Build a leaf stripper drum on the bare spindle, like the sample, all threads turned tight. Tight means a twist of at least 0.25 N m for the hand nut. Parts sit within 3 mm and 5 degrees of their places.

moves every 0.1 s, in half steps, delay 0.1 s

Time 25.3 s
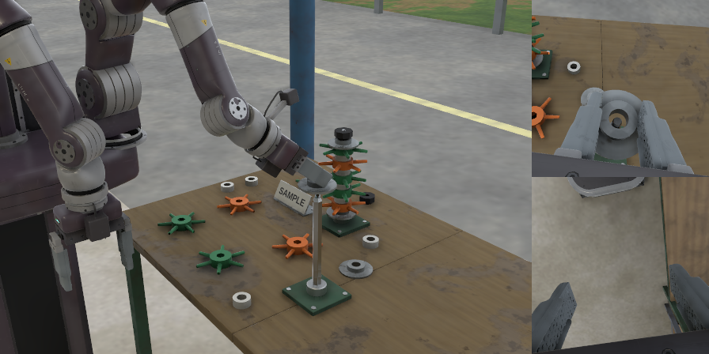C525 R427643470500600500582500557094e389529482 L522622515570564531541500409037e452527522

L497548501
L498558499
L496572498
L496588498
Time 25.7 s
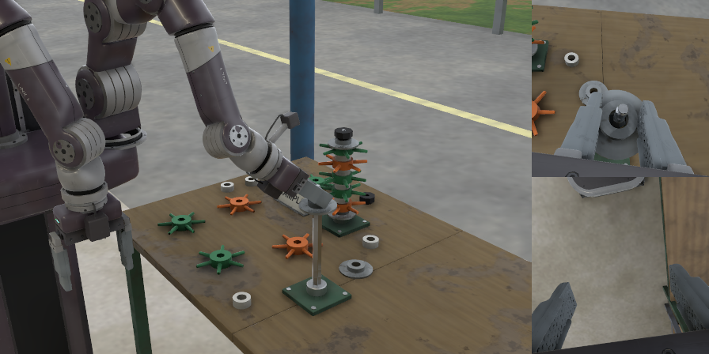C525 R427642470500600500582500557094e389529483 L522636515570564532541500409037e458537516

L496602498
L498606499
L498608499
L496600498498502499500e532590473
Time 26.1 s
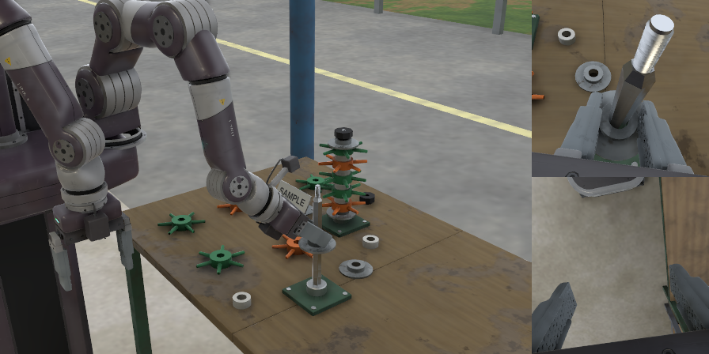C525 R427642470500600500582500557094e389529482 L522659515570564532541500409037e466555510

L496588498
L496566498
L496542498
L496518498
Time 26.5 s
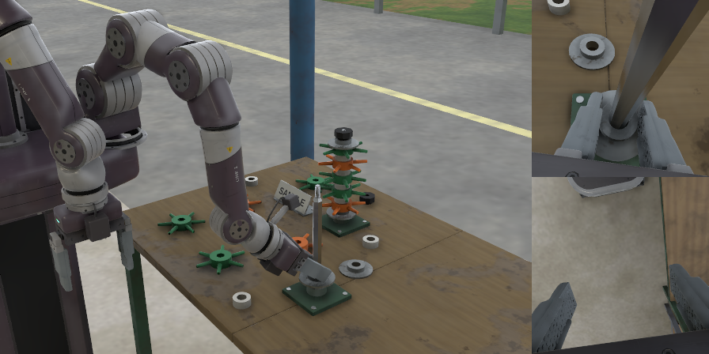C525 R427643470500600500582500557094e389529482 L522674515570564531541500409036e470569506

hold
hold
hold
L496496498500500500516
hold
